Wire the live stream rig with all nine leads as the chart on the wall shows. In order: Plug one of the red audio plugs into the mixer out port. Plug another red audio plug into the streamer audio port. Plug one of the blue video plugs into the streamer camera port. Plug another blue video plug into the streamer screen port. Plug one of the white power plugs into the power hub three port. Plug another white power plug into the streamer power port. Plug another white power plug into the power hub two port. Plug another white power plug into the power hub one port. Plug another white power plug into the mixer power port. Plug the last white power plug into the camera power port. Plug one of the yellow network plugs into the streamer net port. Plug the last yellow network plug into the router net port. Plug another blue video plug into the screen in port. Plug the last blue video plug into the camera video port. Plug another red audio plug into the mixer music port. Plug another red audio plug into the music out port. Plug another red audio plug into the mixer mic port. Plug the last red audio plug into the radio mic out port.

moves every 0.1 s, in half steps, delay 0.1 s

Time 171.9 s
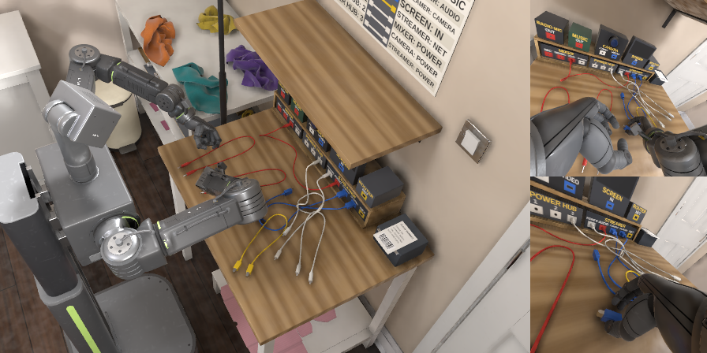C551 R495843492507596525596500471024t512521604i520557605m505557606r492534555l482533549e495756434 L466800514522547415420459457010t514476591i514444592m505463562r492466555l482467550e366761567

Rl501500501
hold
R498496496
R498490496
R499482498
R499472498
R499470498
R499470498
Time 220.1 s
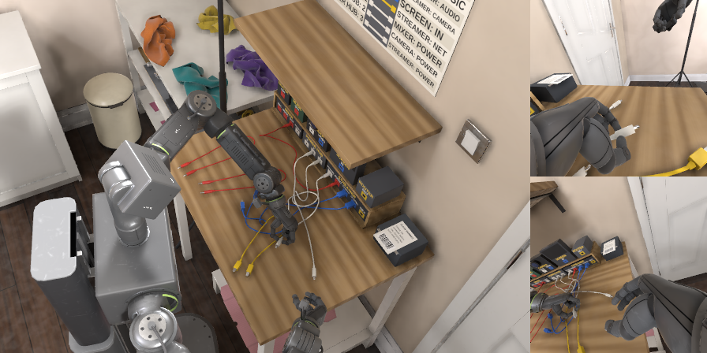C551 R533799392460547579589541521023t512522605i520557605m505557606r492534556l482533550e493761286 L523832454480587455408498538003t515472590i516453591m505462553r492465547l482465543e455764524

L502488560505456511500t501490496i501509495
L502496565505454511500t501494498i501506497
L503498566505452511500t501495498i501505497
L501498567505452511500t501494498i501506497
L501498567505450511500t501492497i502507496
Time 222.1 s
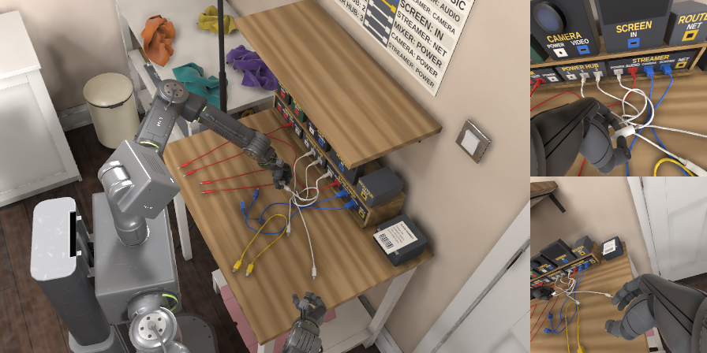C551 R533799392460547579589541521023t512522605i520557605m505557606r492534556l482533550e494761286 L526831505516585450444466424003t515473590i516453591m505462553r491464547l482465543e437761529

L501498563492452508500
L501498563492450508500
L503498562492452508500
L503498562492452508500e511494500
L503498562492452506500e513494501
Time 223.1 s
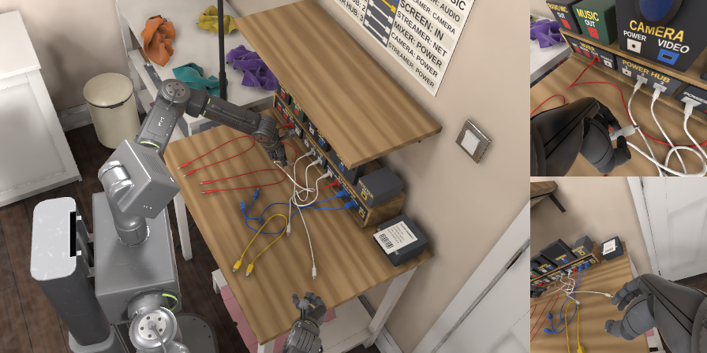C551 R533799392460547579589541521023t512522605i520557605m505557606r492534556l482533550e493761286 L528831530540581458503453412003t515473590i516453591m505462553r491464547l482465543e439761529

L502498560490452502500t501493497i501506497e518498496
L502498560489452500500t501492496i501507496
L502498560489452500500t501491496i501508496
L502500560489454500500t501490495i502509495
L509504557491458500500t501489495i502510494
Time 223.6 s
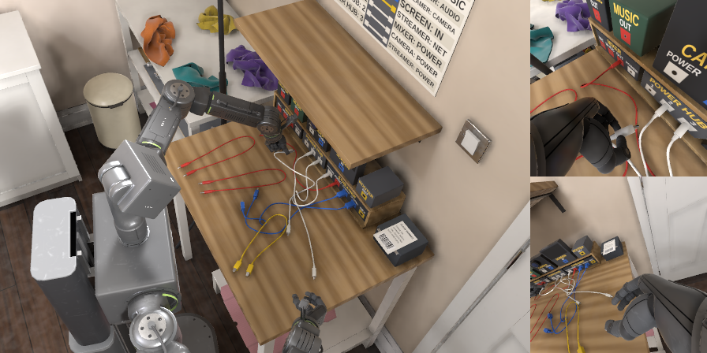C551 R533799392460547579589540521023t512522605i520557605m505557606r492534556l482533550e493761286 L529831542552579466531446421002t515472590i516453592m505462553r491464547l482465543e442761528

L516512552493464499500
L525524543496474500500i499510494
L533534536
L540538531
L541540524
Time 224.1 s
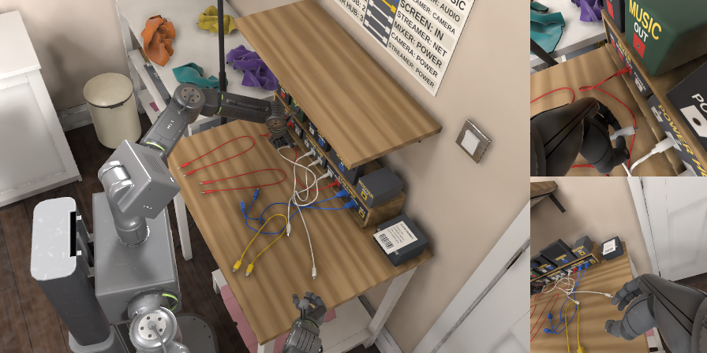C551 R533799392460547579589541521023t512522605i520557605m505557606r492534556l482533550e493761286 L535836551557577472543443430002t514472590i516453591m505462553r491464547l482465543e451764525

L534534518
L524524511
L514514507
Lt503491496i502508496
Lt503494497i501505498
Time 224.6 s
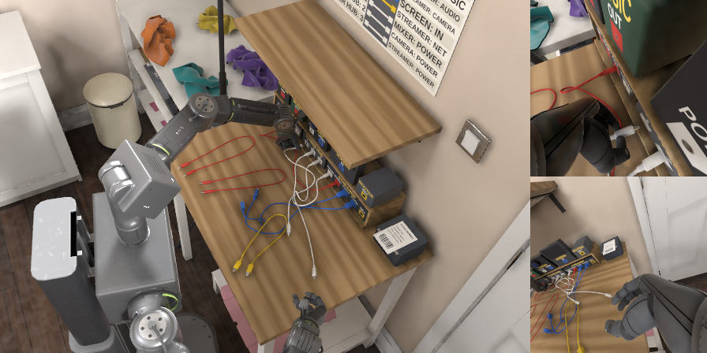C551 R533799392460547579589540521023t512522605i520557605m505557606r492534556l482533550e493761286 L540841554557578472543443430002t514472590i516453591m505462553r491464547l482465543e459767522

Lt502496498i500504498
hold
hold
hold
L502498499501492497500t501494498
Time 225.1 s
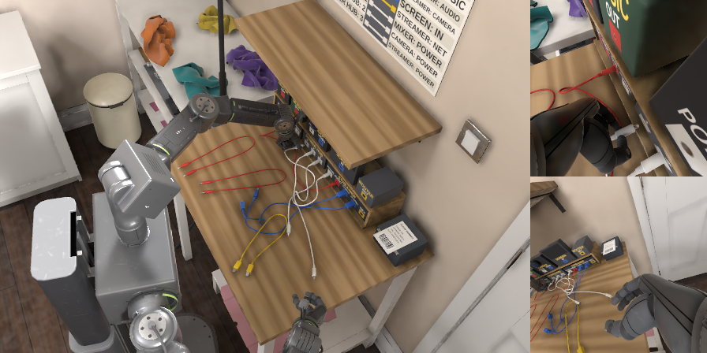C551 R533799392460547579589541521023t512522605i520557605m505557606r492534556l482533550e493761286 L540841554557578473543444430003t516472590i515452592m505462553r491464547l482465543e459767522

L504496500501484497500i501506497
L507496501
L507498501t500494497
L507498501
L505498502
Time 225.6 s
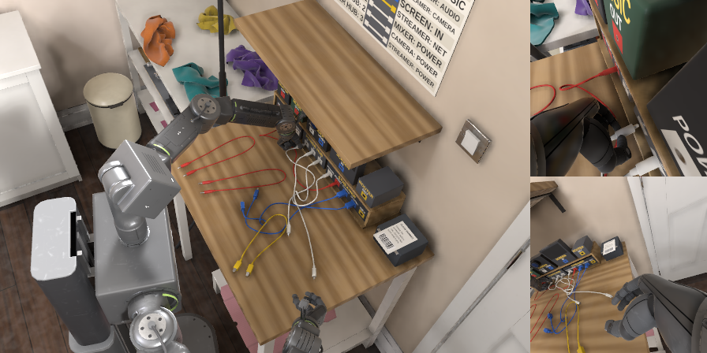C551 R533799392460547579589541521023t512522605i520557605m505557606r492534556l482533550e493761286 L541841555559577477547443433002t515472590i515452592m505462553r491464547l482465543e460768521

L506498504
hold
L503498503
Li501507497
Lt501492497i502509496
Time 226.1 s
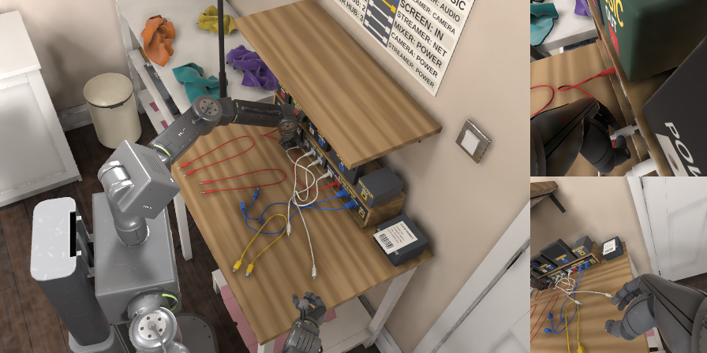C551 R533799392460547579589540521023t512522605i520557605m505557606r492534556l482533550e493761286 L542841556559577477547443433002t514472590i515452592m505462553r491464547l482465543e462768521

Lt501491496i502510494
Lt501489496i502511494
Lt502488495i502512493
L501498497t503487494i502513492
L498498496
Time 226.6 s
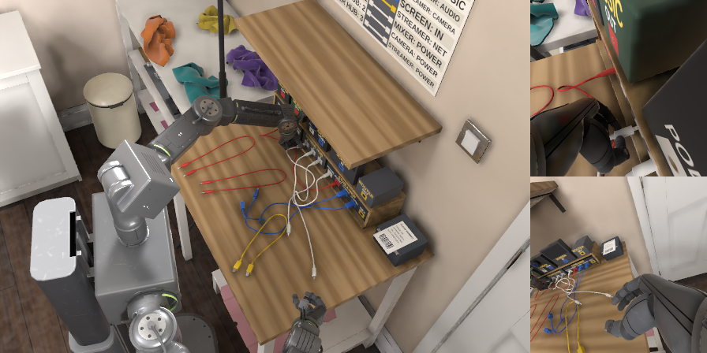C551 R533799392460547579589540521023t512522605i520557605m505557606r492534556l482533550e494761286 L542841556559577477547443433001t513471590i515453591m505462553r491464547l482465543e462768521

L493498494
L491498493
L489498494t502489495i503511494e495488504
Lt501493497i502508496e499492503
Lt500494498i501506497
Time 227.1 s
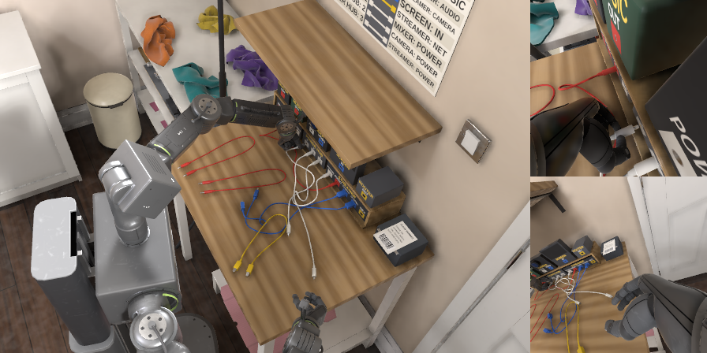C551 R533799392460547579589541521023t512522605i520557605m505557606r492534556l482533550e493761286 L541841555559577477547443432002t515472590i515453592m505462553r491464547l482465543e460767521

hold
L497498497t501493497
hold
hold
hold
L500498500503496492500
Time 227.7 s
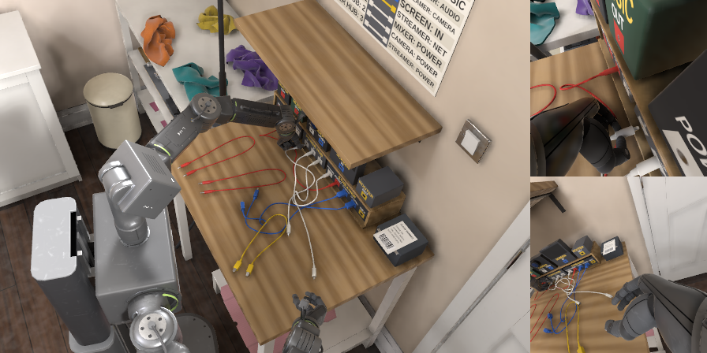C551 R533799392460547579589541521023t512522605i520557605m505557606r492534556l482533550e493761286 L541841555559577477547443433002t514472590i515453592m505462553r491464547l482465543e460767522

L500498500507494486500
L501496502507494486500
L501496502
L503496503502498495500
L505498502
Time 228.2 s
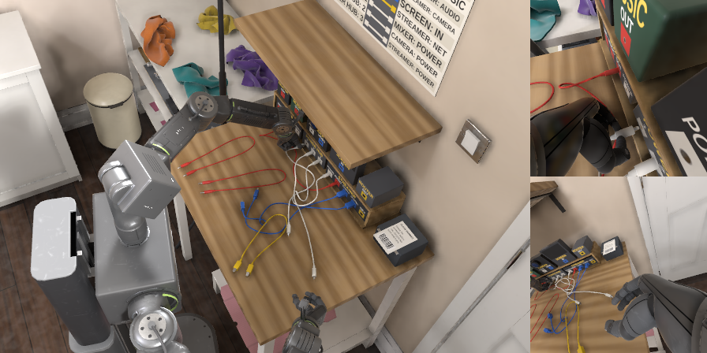C551 R533799392460547579589540521023t512522605i520557605m505557606r492534556l482533550e493761286 L541840555565574481546443432002t514472590i515453592m505462553r491464547l482465543e458766523

L507498501
L505498502
hold
hold
Lt502492497i502508496
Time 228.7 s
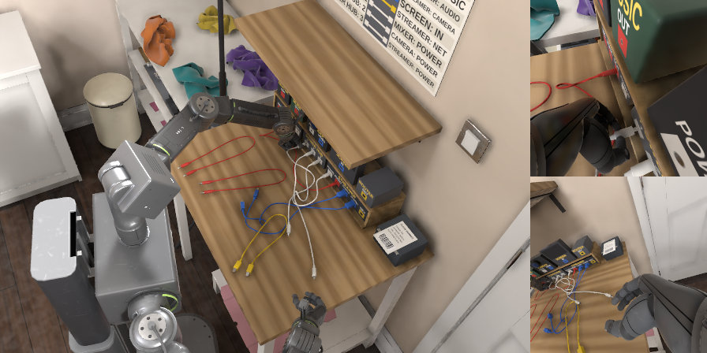C551 R533799392460547579589540521023t512522605i520557605m505557606r492534556l482533550e493761286 L542840556565573482545442432002t513472590i515453592m505462553r491464547l482465543e459767522

Lt502491496i502509495
Lt502489495i502511494
Lt502488494i501512493
Lt503484491i502515490
L502498499t505477484i505521483
L504498498t505475483i505522481
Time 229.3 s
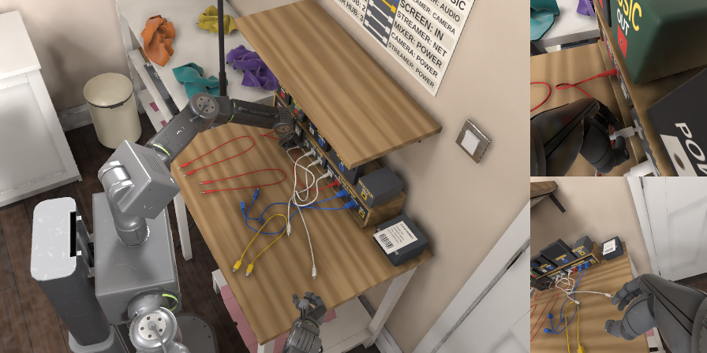C551 R533799392460547579589541521023t512522605i520557605m505557606r492534556l482533550e493761286 L543840556565573482545442432001t513472590i516453592m505462553r491464547l482465543e459767522

L506498499i505523481
L509498500t506475482i506523481
L512498502
L512498502t506475482
L512498503
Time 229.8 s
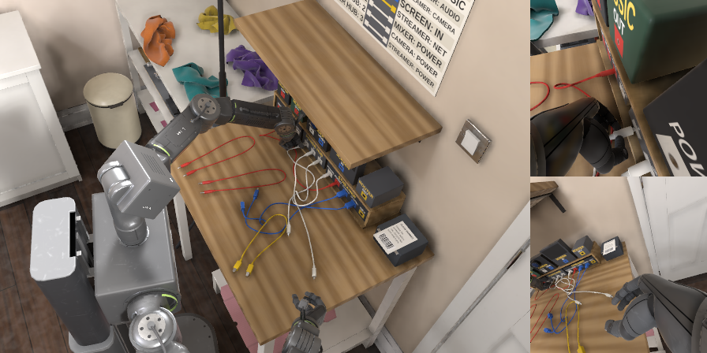C551 R533799392460547579589540521023t512522605i520557605m505557606r492534556l482533550e494761286 L544841556565573481546442432000t512470590i515453592m505462553r491464547l482465543e460768521

L513498505
L515496504
L517496504
hold
hold
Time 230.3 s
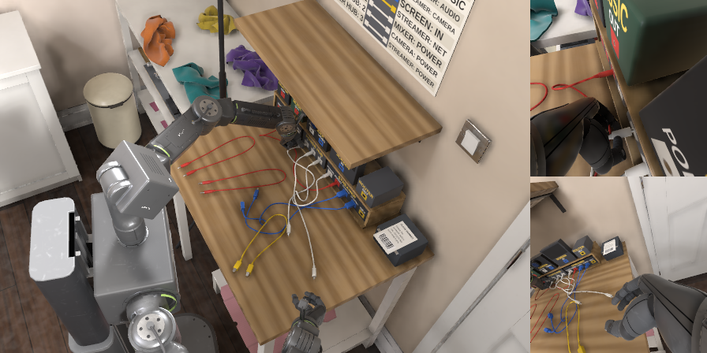C551 R533799392460547579589540521023t512522605i520557605m505557606r492534556l482533550e494761286 L544841557565574482546442432000t509469589i515453592m505462553r491464547l482465543e462768520

hold
hold
L507496497
L503494492501500497500
L502494490
L502492490501498497500
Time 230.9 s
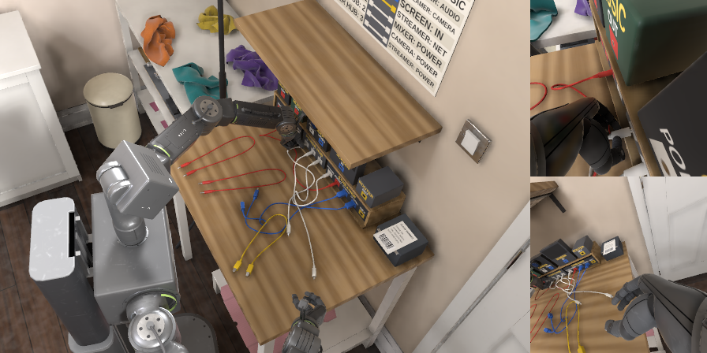C551 R533799392460547579589541521023t512522605i520557605m505557606r492534556l482533550e494761286 L544841557566573482546442432000t509469589i515452592m505462553r491464547l482465543e461768521

L506492493501500497500
L509492496
L511492500
hold
L513494501
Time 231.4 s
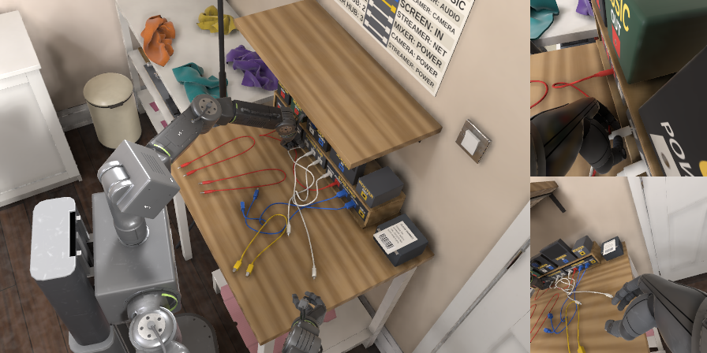C551 R533799392460547579589540521023t512522605i520557605m505557606r492534556l482533550e494761286 L544840556566573483546442433000t511469589i515452592m505462553r491464547l482465543e461768521

L515496500
hold
L510496498
hold
hold
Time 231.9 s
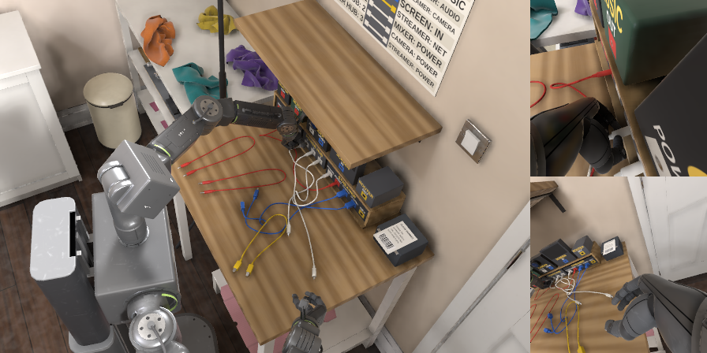C551 R533799392460547579589540521023t512522605i520557605m505557606r492534556l482533550e494761286 L545840557566573483546442433000t511469589i515452592m505462553r491464547l482465543e462768521

hold
L505496496t507480487i505522483
L501496493t506484491i504519488
L499496494t505487494i503516491
L499496492t505489495i503514493
L499496492t504491496i502512494
L499496492t503492496i502511494
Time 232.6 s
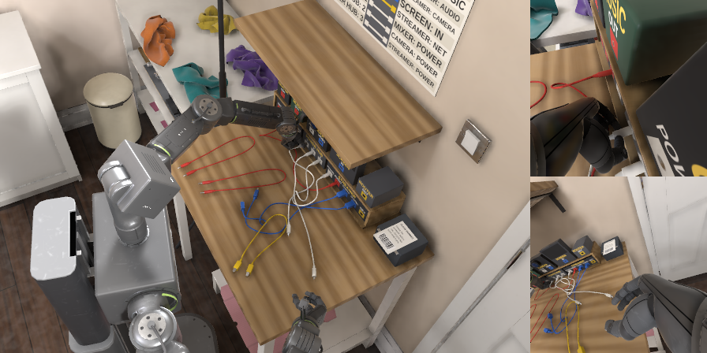C551 R533799392460547579589541521023t512522605i520557605m505557606r492534556l482533550e494761286 L545840557566573483546442432001t512470590i515452593m505462553r491464547l482465543e461768521

Li502510495
Lt502493497
Li500510495
Li501509495
Lt502493497
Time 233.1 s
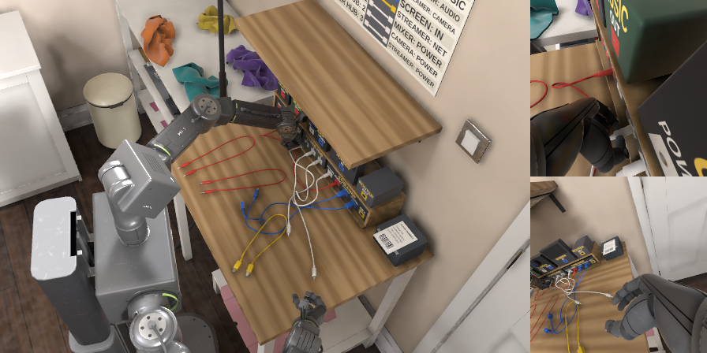C551 R533799392460547579589541521023t512522605i520557605m505557606r492534556l482533550e493761286 L545840556566573483546442432001t513471590i515452593m505462553r491464547l482465543e460767521

Li502509496
hold
L499498498t501494497
hold
hold
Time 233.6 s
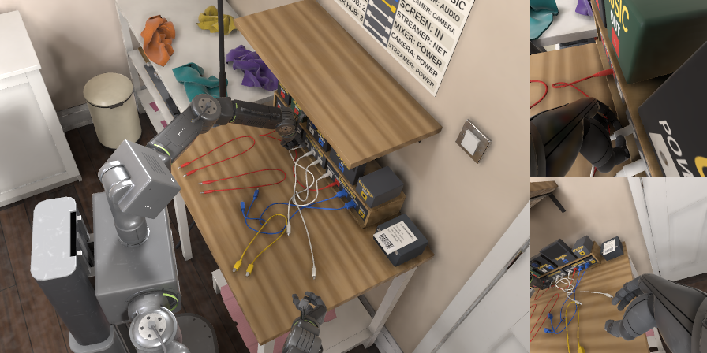C551 R533799392460547579589540521023t512522605i520557605m505557606r492534556l482533550e493761286 L545840556566573483545442432002t514471591i517452593m505462553r491464547l482465543e460767521

hold
L499498498
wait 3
Li500508496
Lt501497499i500504498
Lt500501500i501500500
Li500499500
Lt500502500i500498500
Lt500502500i500498500
Lt500504500i500497500
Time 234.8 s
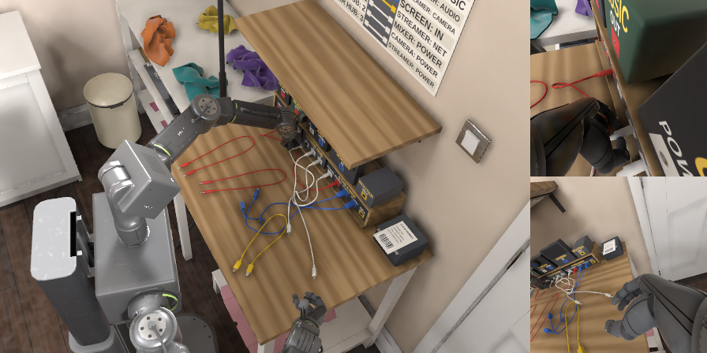C551 R533799392460547579589541521023t512522605i520557605m505557606r492534556l482533550e493761286 L545840556567573482545442432005t513474591i517450593m505462553r491464547l482465543e460768521

Lt500504500i499493499m500501504r500500501l500500502
Lt501502500m500500505r500502505l500502504
Li498497499m500500505r500501504l501503504
Lm500500505r501502504l501502504
L495494498i499501499m500501504r501502503l500500502
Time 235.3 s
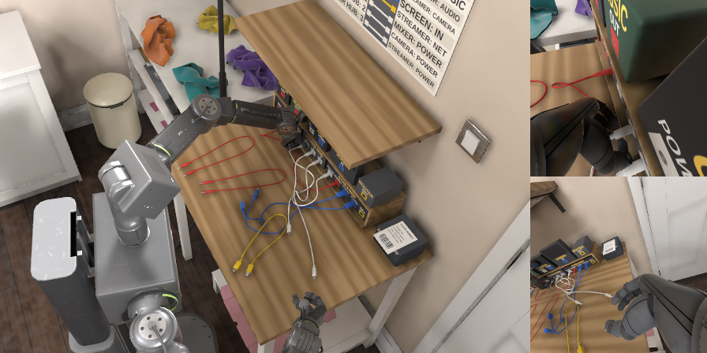C551 R533799392460547579589541521023t512522605i520557605m505557606r492534556l482533550e493761286 L545840556566573482545442432011t514477591i515444592m505463559r491466551l482467547e460768521

L490488498m500501503r500501503l500500502
L479476496
L461464495m500500501r500499502l501500502
L441450489m500500501
L424440481
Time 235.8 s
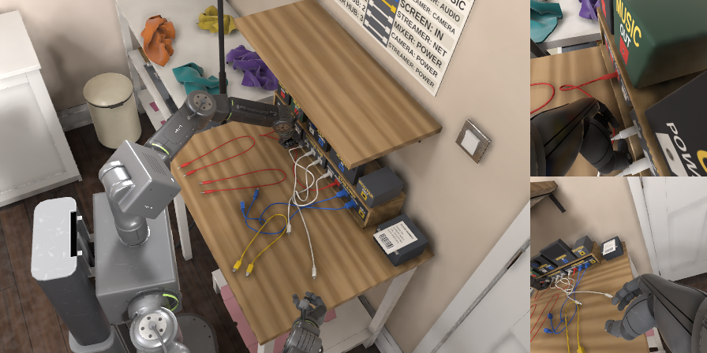C551 R533799392460547579589541521023t512522605i520557605m505557606r492534556l482533550e493761286 L540836556567573483545442432010t514477591i514444591m505464562r492466555l482467550e454764525

L413434470
L409432461
L417442460
L435454465
L457470475
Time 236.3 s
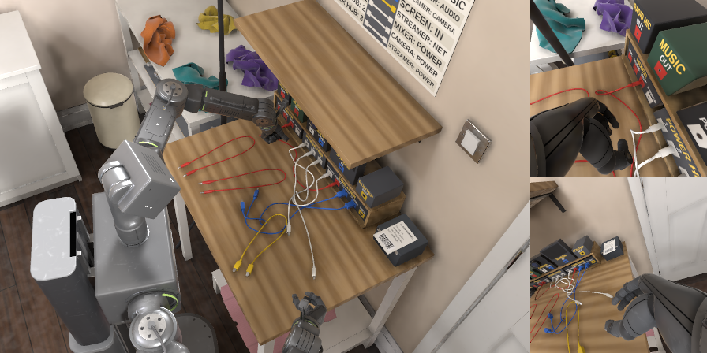C551 R533799392460547579589540521023t512522605i520557605m505557606r492534556l482533550e493761286 L524824550567573483545442432010t514477591i514444591m505464562r492466555l482467550e433760529

L476482484
hold
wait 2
L497498499
Lt500501500i500499500
L498500496501504502500
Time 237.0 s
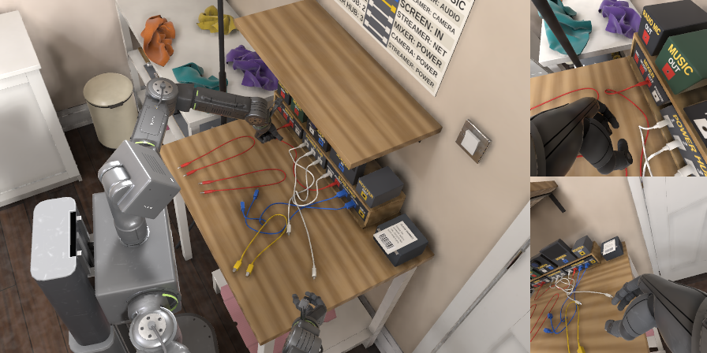C551 R533799392460547579589541521023t512522605i520557605m505557606r492534556l482533550e494761286 L521822548567573483545442432010t514477591i514444591m505464562r492466555l482467550e430760530

L500500489503512503500
L503502477505526507500t500501500
L507502462508542509500
L509504450512556512500
Re504500500 L511506441515568513500e515492500
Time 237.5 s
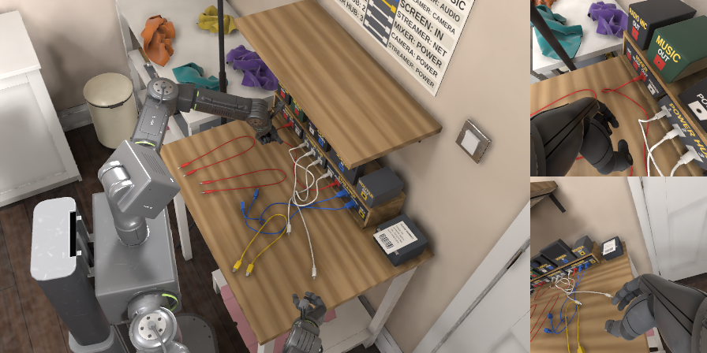C551 R533799392460547579589541521023t512522605i520557605m505557606r492534556l482533550e494761286 L522823543559576474534447422012t514478591i514443591m505464562r492466555l482467550e431760530

L512508436517574514500
L513508433519576514500
L514508433522578510500
L514508433521578508500
L513508433522578506500
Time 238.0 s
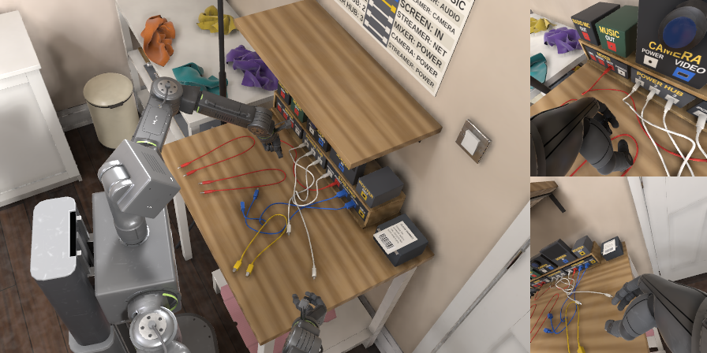C551 R533799392460547579589541521023t512522605i520557605m505557606r492534556l482533550e494761286 L524825530534585460494460409012t514478591i514443591m505464562r492466555l482467550e434759529

L512506432523578503500
L514506431522580501500
Re504500500 L514508431524580500500e519494498
L514508431523580497500
L514508431522580495500
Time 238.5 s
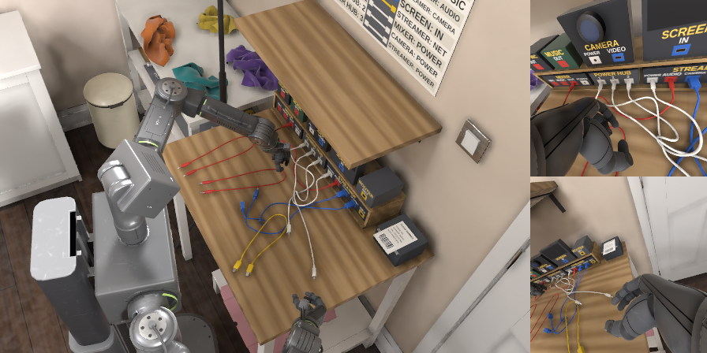C551 R533799392460547579589541521023t512522605i520557605m505557606r492534556l482533550e494761286 L527827517512592462447473419012t514478591i514443591m505464562r492466555l482467550e437759529

L514508431521580493500
L512508432520580491500
L512508432519580488500
Re504500500 L513508429518580486500e518498496
L514506431517580484500e522496495
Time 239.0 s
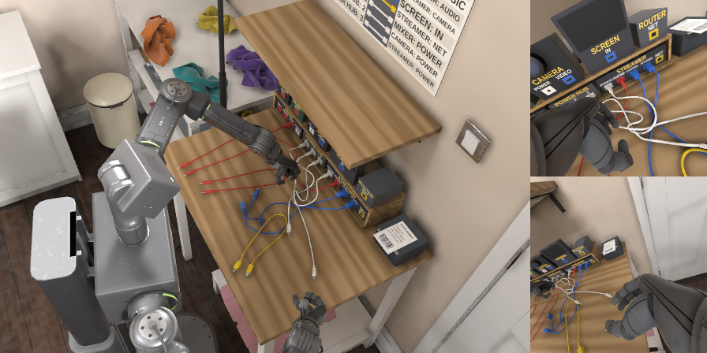C551 R533799392460547579589541521023t512522605i520557605m505557606r492534556l482533550e494761286 L529829504499596473411487456012t514478591i514443591m505464562r492466555l482467550e440760528

L513506433514578483500e522494495
L510514439513570484500
L508524448509560485500
L506540463506544489500
L502554475503528492500
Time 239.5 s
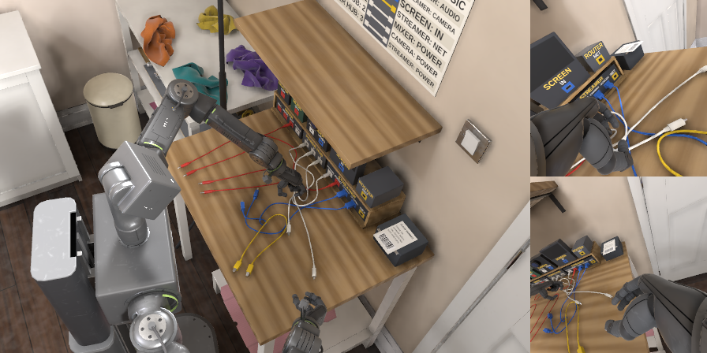C551 R533799392460547579589540521023t512522605i520557605m505557606r492534556l482533550e493761286 L531833493498598482400498499012t514478591i514443591m505464562r492466555l482467550e445760527

L501554487
L499546494501508497500
L497532497
hold
L497508499
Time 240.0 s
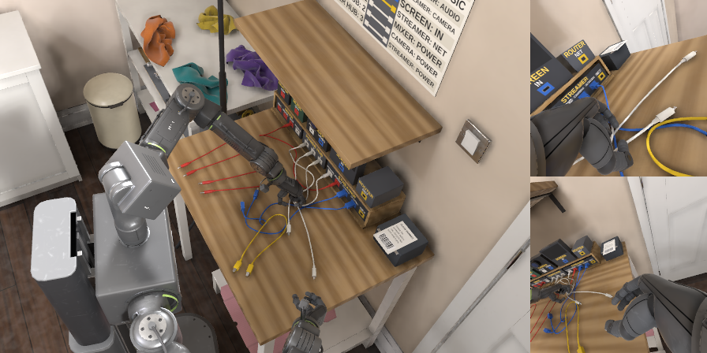C551 R533799392460547579589541521023t512522605i520557605m505557606r492534556l482533550e493761286 L532841491499599483400500506012t514478591i514443591m505464562r492466555l482467550e448763527

hold
hold
hold
L497506499
L497514499500498500500
L497524499
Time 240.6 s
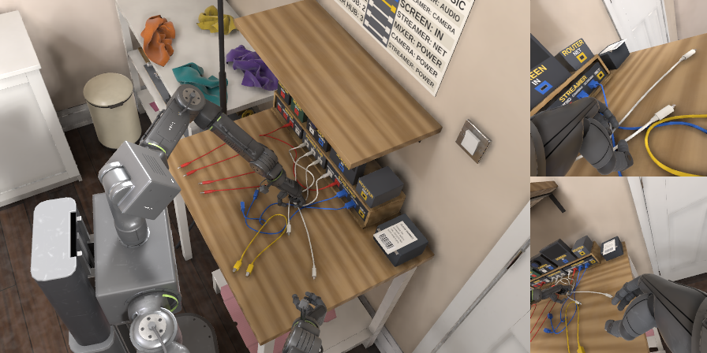C551 R533799392460547579589541521023t512522605i520557605m505557606r492534556l482533550e493761286 L532843491499599483400500506012t514478591i514443591m505464562r492466555l482467550e448763526

L497528499
L498526501
L500518500
hold
L499504498500500500500
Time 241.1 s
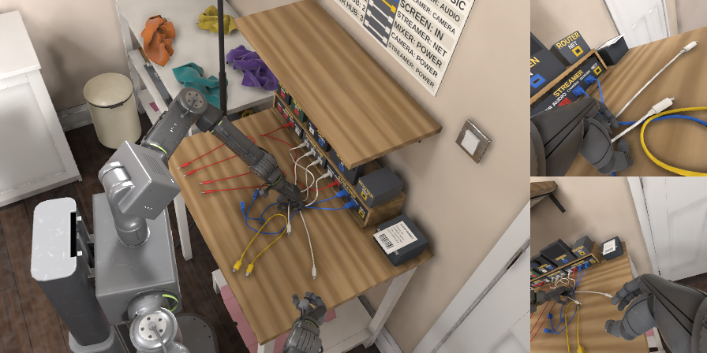C551 R533799392460547579589541521023t512522605i520557605m505557606r492534556l482533550e493761286 L532847491499598483400500506012t514478591i514443591m505464562r492466555l482467550e450766526

hold
hold
Lt500497500i500503500
Lt500495500i500505500
hold
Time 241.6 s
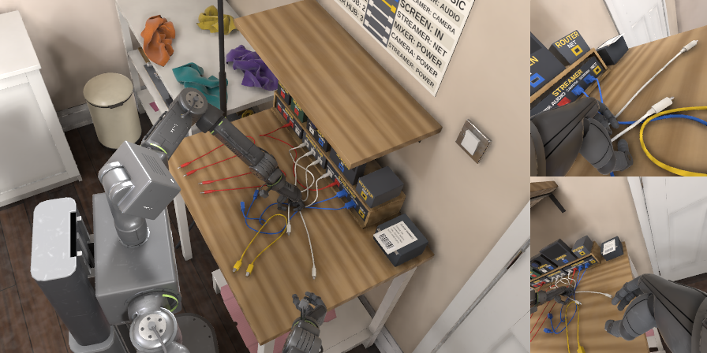C551 R533799392460547579589541521023t512522605i520557605m505557606r492534556l482533550e493761286 L532847491499598483400500506009t514476591i515445592m505464562r492466555l482467550e450766526

Li500505500
Li500505500
Lt500499500i500505500
Lt500498500i500505500
Lt500497500i500505500
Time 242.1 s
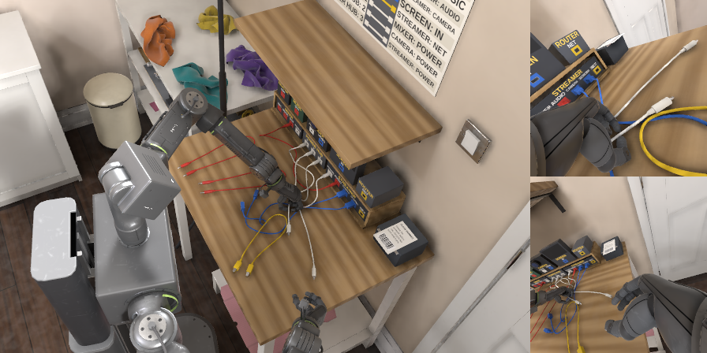C551 R533799392460547579589541521023t512522605i520557605m505557606r492534556l482533550e493761286 L532847491499598483400500506002t514472591i515453592m505464562r492466555l482467550e450766526

Lt500496500i501505500
Lt500496500i501505499
Lt500496500i501505499
Lt500495499i501505498
Lt500499499i500502499
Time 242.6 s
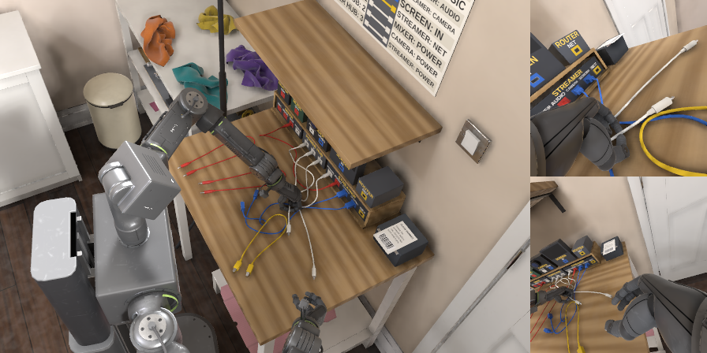C551 R533799392460547579589541521023t512522605i520557605m505557606r492534556l482533550e493761286 L532847491499598483400500506000t515470592i516456593m505464562r492466555l482467550e450766526

Lt501495497i501505496m500500499r500500499l500500499
Lt501493496i501507495m500500497r500500497l500500498
hold
Lm500500497l501500498
Lm500500497r500500498l501500498
Lr500500498
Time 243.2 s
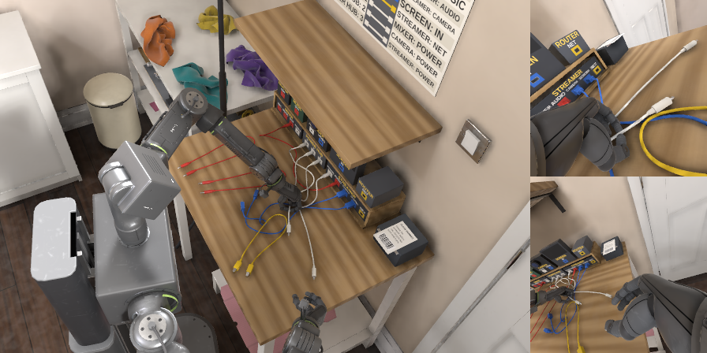C551 R533799392460547579589541521023t512522605i520557605m505557606r492534556l482533550e493761286 L532847491499598483400500506000t515469591i517457592m505463558r492466552l483467547e450766526

L497496499m500500497r500500498l500500498
L498492496r499500498l500500498
L502486488m500500498r499500498
L504482479m500500498r500500498l500500498
L508484464r500499498
L510486452m500499498l500499499
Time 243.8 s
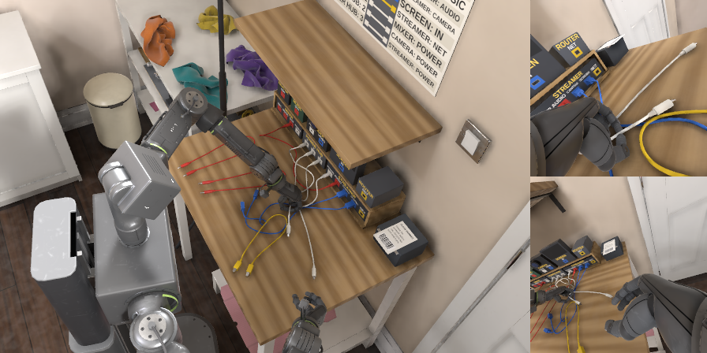C551 R533799392460547579589541521023t512522605i520557605m505557606r492534556l482533550e493761286 L532846490499598483400500506000t515469591i517457592m505463554r492466549l482467545e450765526

L514492446l500499499
L514496446r500499499e532502488
L515500450l500499499
L516504456r500499499
L511510465
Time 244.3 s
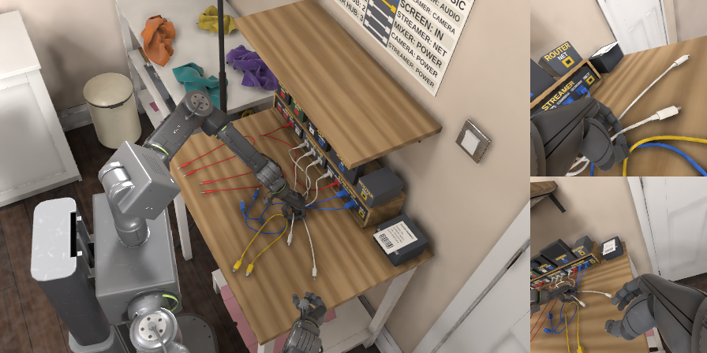C551 R533799392460547579589541521023t512522605i520557605m505557606r492534556l482533550e493762286 L535845480499598483400500506000t515469591i517457592m505462553r492465547l482465543e456766523

L508514473r499499500
L504514483
L500512491
hold
L498504496
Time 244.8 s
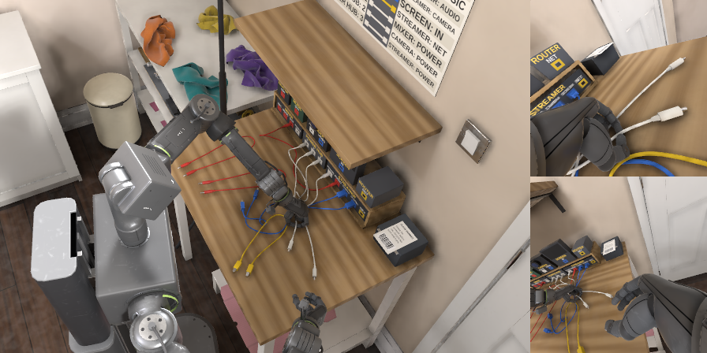C551 R533799392460547579589540521023t512522605i520557605m505557606r492534556l482533550e493762286 L537847476499598483400500506000t515469591i517457592m505462553r491464547l482465543e459769522

hold
hold
hold
hold
hold
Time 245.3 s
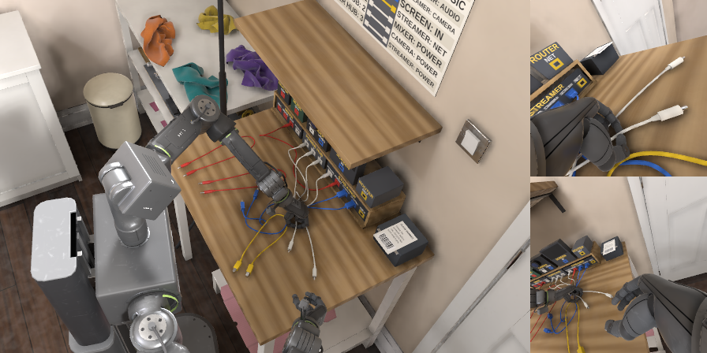C551 R533799392460547579589541521023t512522605i520557605m505557606r492534556l482533550e493762286 L537848475499598483400500506000t515469591i517457592m505462553r491464547l482465543e459769522

Lt500497498i500502498m500500502r500500501l500500501
L498498501t499504499i498493499m500501506r501502505l500501503
Lt500509501i498487500l501503505
Lt500511502i498486500m500500505r500501506l501502505
Lt500508501i499491500m500499503
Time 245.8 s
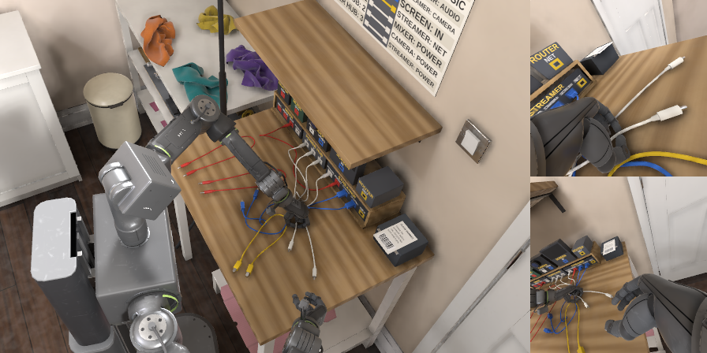C551 R533799392460547579589541521023t512522605i520557605m505557606r492534556l482533550e493762286 L537848475499598483400500506006t514475591i515448592m505463558r492466552l482467547e459769522

Lt500505499m500500504l500500502
Lr500500502
L497498499t499504499i499498500l500500501
L497488499t499507500i499492500
L497478499t498511502i498488501
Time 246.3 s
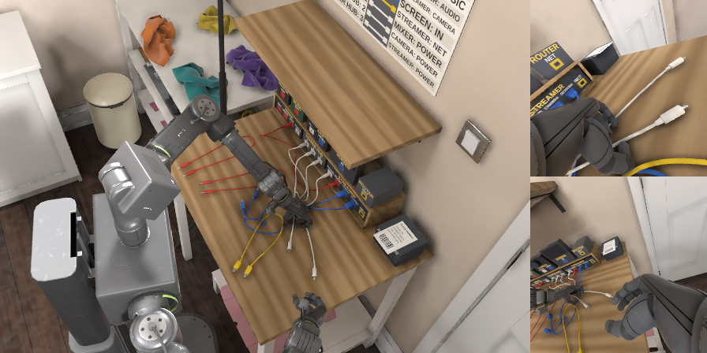C551 R533799392460547579589541521023t512522605i520557605m505557606r492534556l482533550e493762286 L537847475499598483400500506018t514482590i514440591m505463563r492466556l482468550e459769522

L497478499i499490501
L498484501
L498486501
L500484500
L500478500
